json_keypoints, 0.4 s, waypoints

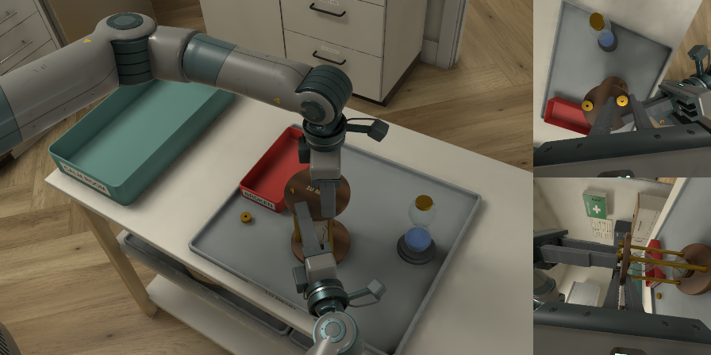R 611 167 184, 36 93 0, 0 0 -100, 10. L 655 140 210, 0 0 -100, -59 -80 0, 35. Base. Camera 309 -376 1015, 27 60 -76, 84 -52 -11
{"right": {"points": [567.5, 54.7, 183.5, 611.1, 166.5, 198.8, 610.9, 166.6, 168.4]}, "left": {"points": [654.6, 140.4, 329.9, 638.4, 117.9, 209.9, 671.3, 162.4, 209.8]}, "base": [0.0, 0.0, 0.000]}

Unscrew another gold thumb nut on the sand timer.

{"right": {"points": [567.7, 54.1, 182.2, 610.4, 166.2, 192.8, 610.5, 166.2, 172.8]}, "left": {"points": [654.4, 140.4, 322.7, 644.0, 125.5, 202.7, 665.6, 154.7, 202.7]}, "base": [0.4, -0.3, 0.000]}
